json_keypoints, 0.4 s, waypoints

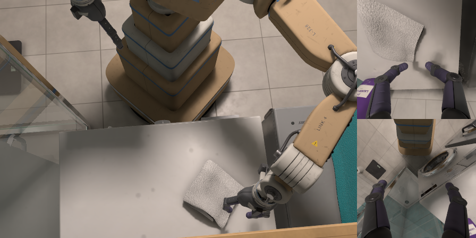R 283 26 1068, 0 0 -100, 0 100 0, 126, tips 0 -74 146, 0 74 147. L 393 594 928, 34 -1 -94, -42 89 -16, 37, tips 0 28 146, 0 -27 146. Camera 495 472 1935, -18 -15 -97, -65 76 0
{"right": {"points": [283.1, 26.0, 1187.9, 282.8, -47.3, 1068.0, 282.8, 98.8, 1067.8], "thumb": [0.0, -74.4, 146.1], "index": [0.0, 73.6, 146.7]}, "left": {"points": [352.7, 594.8, 1040.9, 381.3, 619.8, 923.5, 405.5, 568.5, 932.5], "thumb": [0.0, 27.5, 145.9], "index": [0.0, -26.5, 146.2]}}

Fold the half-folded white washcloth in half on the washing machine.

{"right": {"points": [283.0, 25.9, 1187.8, 282.9, -47.2, 1067.9, 282.8, 98.9, 1067.8]}, "left": {"points": [351.7, 611.2, 993.5, 398.6, 609.8, 879.2, 402.9, 554.1, 896.7], "thumb": [0.0, 27.9, 146.0], "index": [0.0, -27.2, 146.4]}}
